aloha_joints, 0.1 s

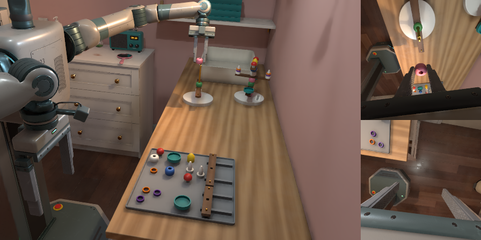R joints 103 86 -83 140 -74 102 -124, 343 -409 227, 0 0 -100, 0 -100 0, 128. L joints 108 71 -100 65 -61 99 -88, 572 589 254, 3 -43 -90, 100 7 0, 35. Torso joints 633. Base. Camera 685 -894 698, -11 88 -47, 99 16 5
[1.890, 1.238, -1.751, 1.143, -1.073, 1.720, -1.533, 0.27, 1.805, 1.494, -1.450, 2.445, -1.285, 1.781, -2.159, 1.00, 0.633, 0.000, 0.000, 0.000]

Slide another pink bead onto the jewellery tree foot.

[1.866, 1.178, -1.745, 0.873, -1.114, 1.804, -1.728, 0.15, 1.805, 1.494, -1.450, 2.445, -1.284, 1.781, -2.159, 1.00, 0.633, 0.000, 0.000, 0.000]
